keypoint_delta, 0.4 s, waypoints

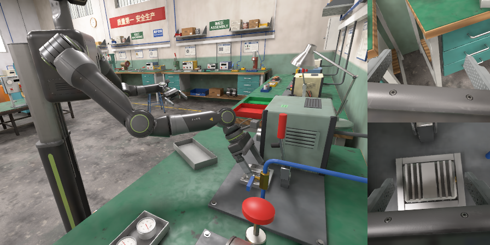R 232 403 600, 48 82 -30, -53 0 -85, 106. L -51 328 1358, 62 37 -69, -78 21 -58, 110. Camera 445, -2 34 94, 100 6 0

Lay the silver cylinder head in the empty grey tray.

R506508496497500496504501506 L500500500
